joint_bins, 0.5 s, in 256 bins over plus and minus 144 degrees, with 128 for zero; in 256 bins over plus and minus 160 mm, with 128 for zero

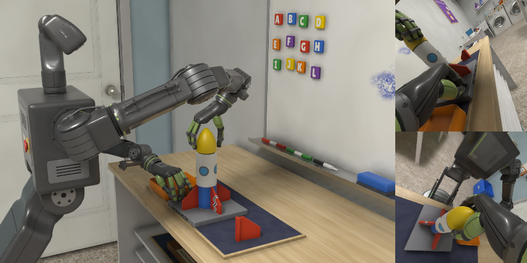R joints 113 10 -119 60 -28 104 56, 459 -67 235, -1 1 -100, -98 22 1, 62, tips 15 10 125, 21 88 125, 4 86 126, -13 80 122, -28 79 109. L joints 36 48 -66 119 64 -23 -15, 376 4 41, 19 -48 -86, -29 81 -51, 0, tips 14 -47 122, 22 -52 126, 3 -50 126, -12 -47 122, -28 -90 109. Torso joints 425. Base. Camera -184 -1321 643, 42 87 -25, 90 -44 -1

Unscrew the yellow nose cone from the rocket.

132 119 126 133 109 136 83 115 128 140 127 128 121 128 128 125 127 128 127 128 128 128 128 128 128 128 128 128 128 128 0 128 128 128 128 128 128 128 128 128 128 128 128 128 128 128 129 128 128 128
